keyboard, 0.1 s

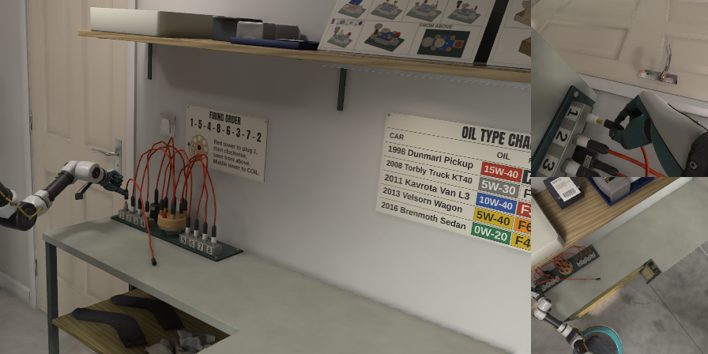R -521 678 2259, 76 55 36, -42 0 91, 3, tips 18 33 125, 16 58 126, 7 45 63, -10 43 56, -22 42 51. Base. Camera 1595, 2 25 97, 100 -6 0

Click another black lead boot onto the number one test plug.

> a1 k1 l1 x3
